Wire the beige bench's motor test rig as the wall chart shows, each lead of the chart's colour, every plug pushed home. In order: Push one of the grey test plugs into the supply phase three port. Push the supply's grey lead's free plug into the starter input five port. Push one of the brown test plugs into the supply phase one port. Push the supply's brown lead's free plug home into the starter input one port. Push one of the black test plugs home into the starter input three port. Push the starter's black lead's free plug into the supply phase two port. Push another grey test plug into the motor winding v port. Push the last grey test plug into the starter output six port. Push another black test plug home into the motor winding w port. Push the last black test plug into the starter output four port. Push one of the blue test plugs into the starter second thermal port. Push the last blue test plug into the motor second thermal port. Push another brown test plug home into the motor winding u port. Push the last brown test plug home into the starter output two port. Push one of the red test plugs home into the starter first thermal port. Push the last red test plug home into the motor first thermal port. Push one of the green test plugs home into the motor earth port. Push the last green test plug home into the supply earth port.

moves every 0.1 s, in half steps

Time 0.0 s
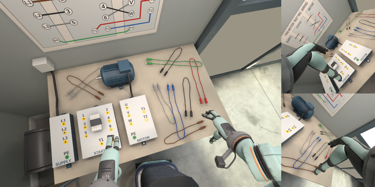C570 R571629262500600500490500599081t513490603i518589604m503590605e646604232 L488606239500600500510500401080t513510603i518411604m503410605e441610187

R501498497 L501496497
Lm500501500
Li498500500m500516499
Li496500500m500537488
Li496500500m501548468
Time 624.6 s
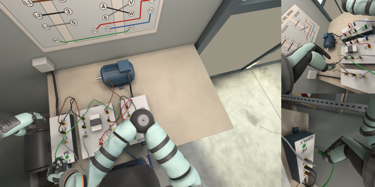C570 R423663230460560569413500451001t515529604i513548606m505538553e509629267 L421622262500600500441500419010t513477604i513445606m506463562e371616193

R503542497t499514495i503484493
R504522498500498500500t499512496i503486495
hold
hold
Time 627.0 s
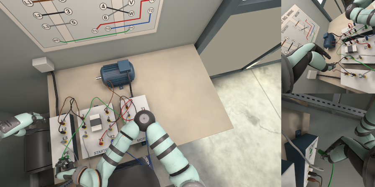C570 R424670230447552567416480449002t516529604i513548606m505538553e513645269 L421622262500600500441500419010t513477604i513445606m506463562e371616193

hold
L506494498
Rt499513496i503486495 L507492497
hold
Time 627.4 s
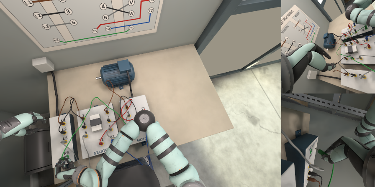C570 R424670230447552567416480449002t516529604i514548606m505538553e513645269 L421622262500600500441500419010t513477604i513445606m506463562e371616193

hold
hold
hold
hold
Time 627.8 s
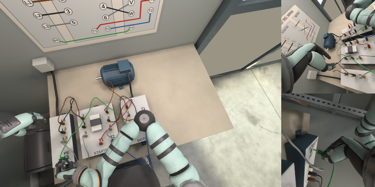C570 R424670230447552567416480449002t515529604i515548606m505538553e513645269 L421622262500600500441500419010t513477604i513445606m506463562e371616193

hold
hold
L504496498
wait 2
R502498499509500496500
R501498497519500492500
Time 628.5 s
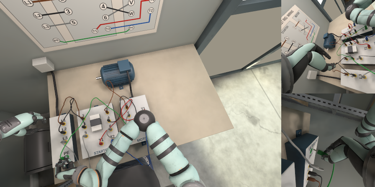C570 R424670230448550569416483449002t515529604i515548606m505538553e512645269 L421622262500600500441500419010t513477604i513445606m506463562e371616193

R501496497520500492500 L503496497
R501496497519500492500
R501496497514500497500 L504496498
hold
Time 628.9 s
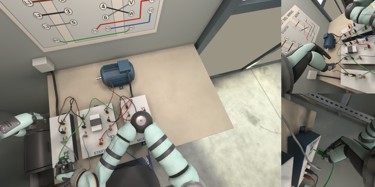C570 R423670230450543575415494447002t515529604i515548606m505538553e509641267 L421622261500600500441500419010t513477604i513445606m506463562e371616193

R504498498500500500500
hold
hold
R502496499
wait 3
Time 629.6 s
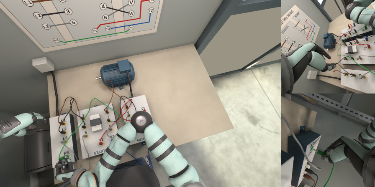C570 R423670230450543575415494447002t515529604i515548606m505538553e509641267 L422622261500600500441500419010t513477604i513445606m506463562e371616193

R507500495502500504500
R510502494502500506500
R507502497502500506500e503502503
R500502500t502513496i501485494
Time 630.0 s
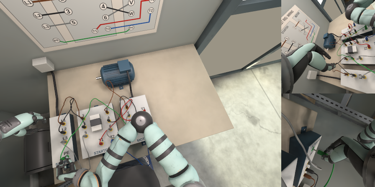C570 R424671230449541576416492447002t515529604i516548606m505538553e509643268 L422622261500600500441500419010t513477604i513445606m506463562e371616193

R496500500
R496502500
R498502501
R502502499
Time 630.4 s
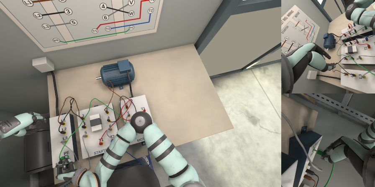C570 R423672230449541575416492447002t515528604i517548606m505538553e509643267 L421622261500600500441500419010t513477604i513445606m506463562e371616193

hold
R504498498
hold
hold
hold
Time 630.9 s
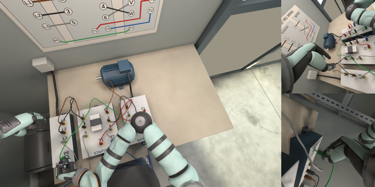C570 R423672230449541575416492447002t515528604i517548606m505538553e509643267 L422622261500600500441500419010t513477604i513445606m506463562e371616193

R504488498
R504480498t502514495
R502484499
hold
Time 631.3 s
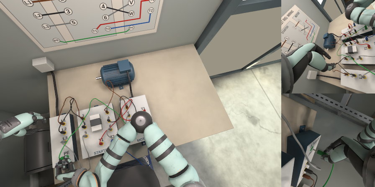C570 R423670230449541575416492447002t515528604i517548606m505538553e509642267 L422622262500600500441500419010t513477604i513445606m506463562e371616193

hold
R503496497
hold
hold
hold
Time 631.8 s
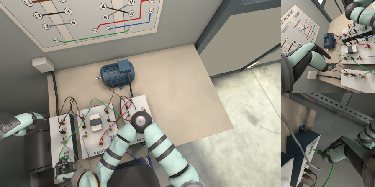C570 R423670230449541575416492447002t515529604i517548606m505538553e509642267 L422622261500600500441500419010t513477604i513445606m506463562e371616193

R506498498501500502500t503513495
R509500496502500506500
R511502495502500506500
R505502496502500504500
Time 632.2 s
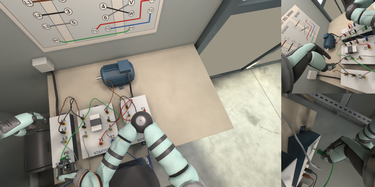C570 R424670230447538576416490447002t517528604i517548606m505538553e510644268 L422622262500600500441500419010t513477604i513445606m506463562e371616193

R498502501
R494502502
R496502502
R500502500
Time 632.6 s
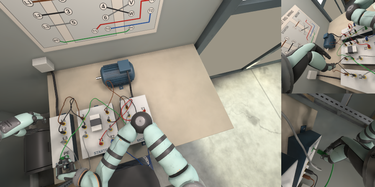C570 R423671230447538576416490447002t517528604i517548606m505538553e509644267 L422622261500600500441500419010t513477604i513445606m506463562e371616193

R504502498
R504502498t502516494i500482492
Rt503519493i501479490
Rt503522491i502477489
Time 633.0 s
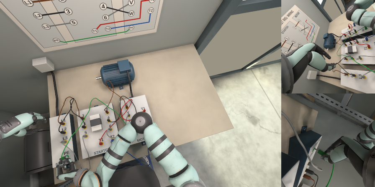C570 R423672230447538576416490447002t517528604i513547606m505538553e509645267 L422622261500600500441500419010t513477604i513445606m506463562e371616193

Rt504524489i505476488
Rt500518494i503483493
Rt498512496i502487495
Rt496512496
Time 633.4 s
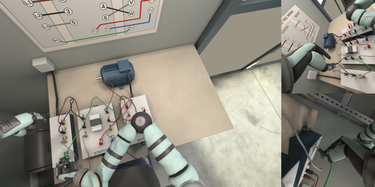C570 R423672230447538576416490447001t520529604i514548606m505538553e509645267 L422622261500600500441500419010t513477604i513445606m506463562e371616193

Rt496513495i501484493
Rt496512496i502486495
R502494499
R504486498
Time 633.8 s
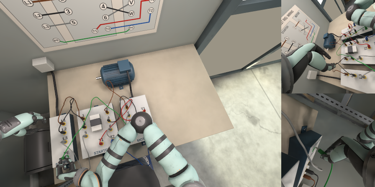C570 R423671230447538576416490447002t517529604i513548606m505538553e509645267 L421622262500600500441500419010t513477604i513445606m506463562e371616193

R503482497
R503486497
hold
R502496499
hold
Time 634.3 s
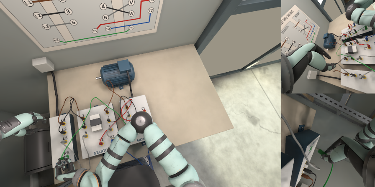C570 R423670230447538576416490447002t517529604i513548606m505538553e509644267 L422622261500600500441500419010t513477604i513445606m506463562e371616193

Rt497513496i503485494
hold
hold
hold
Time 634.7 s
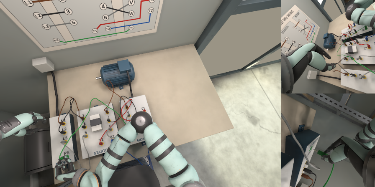C570 R423669230447538576416490447002t514528605i515547606m505538553e509644267 L422622261500600500441500419010t513477604i513445606m506463562e371616193

hold
hold
hold
R504498498502500499500t502514495
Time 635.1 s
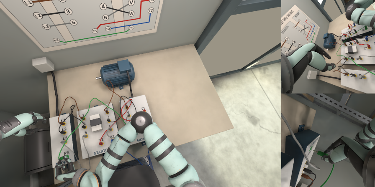C570 R423670230447538576416490447002t513528605i515547606m505538553e509644267 L422622261500600500441500419010t513477604i513445606m506463562e371616193

R503498497505500491500
R501498497508500484500e489470494
R501498497510500481500
R503498497508500482500
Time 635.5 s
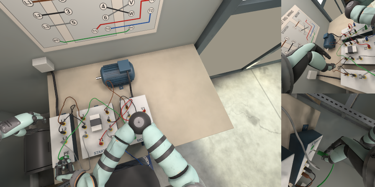C570 R423670230452539578416503446002t513528604i515547606m505538553e507639266 L421622261500600500441500419010t513477604i513445606m506463562e371616193

R503496497504500490500
R502496499503500497500
hold
hold
hold
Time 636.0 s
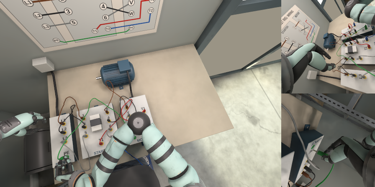C570 R423670230453539579416507447002t513528604i515547606m505538553e506637265 L422622262500600500441500419010t513477604i513445606m506463562e371616193

R503496497492500507500
R504496498486500514500
R504496500485500515500
R504496500485500515500t503514495i501487494
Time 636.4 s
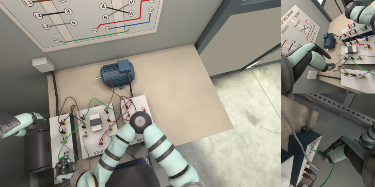C570 R423670230450542576416496446002t513528604i515547606m505538553e509641267 L422622261500600500441500419010t513477604i513445606m506463562e371616193

R504496500491500510500
hold
R501498497
hold
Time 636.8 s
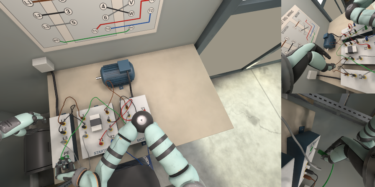C570 R423670230448543574416490447002t516528604i513548605m505538553e510643268 L422622261500600500441500419010t513477604i513445606m506463562e371616193

hold
hold
R504498498507500495500t499514495i502487495
R501498497513500490500e486474493
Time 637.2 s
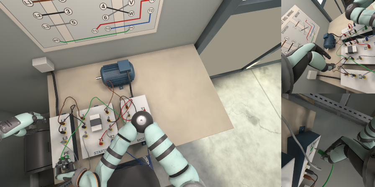C570 R424670230449542575416493447002t516528604i513548605m505538553e510642268 L422622262500600500441500419010t513477604i513445606m506463562e371616193

R500498496514500488500
R501498497514500488500
R501496497
hold
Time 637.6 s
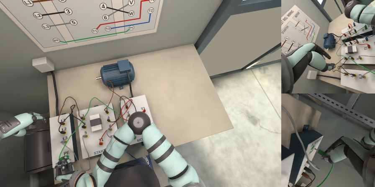C570 R423670230452539578416504446002t515528604i513548605m505538553e507638266 L421622261500600500441500419010t513477604i513445606m506463562e371616193

hold
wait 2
R504498498
R507502497
R508504499
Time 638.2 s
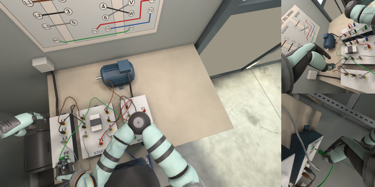C570 R424671230452539578416504446002t515528604i513548605m505538553e507638266 L421622261500600500441500419010t513477604i513445606m506463562e371616193

R503502501
R498500501
R496502500
R496502500502500499500
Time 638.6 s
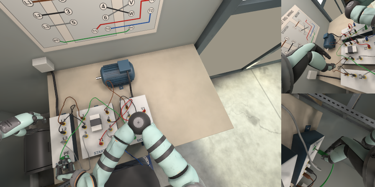C570 R423672230452539578416504446002t515528604i513548605m505538553e507639266 L422622262500600500441500419010t513477604i513445606m506463562e371616193

R502502499
Rt500515495i503484494
Rt500518493i503482492
Rt501520492i504479491
